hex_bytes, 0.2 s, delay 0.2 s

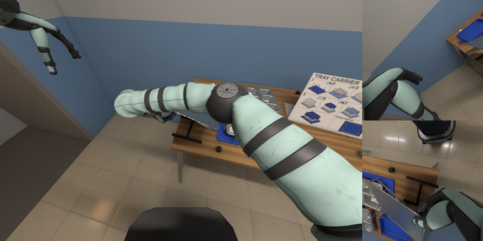R -28 368 383, 78 13 62, -10 99 -8, 0, tips 14 31 104, 19 42 103, 4 46 104. L -311 138 335, 0 100 0, 0 0 -100, 81, tips 13 10 103, 18 -89 104, 3 -90 105. Base. Head 0 42. Camera 606, 0 75 67, 100 0 0

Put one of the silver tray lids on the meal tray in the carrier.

7FD7487CD800800800FFF800800800800800800800800800800800800800800800000800800800800800800800800800800800800800800
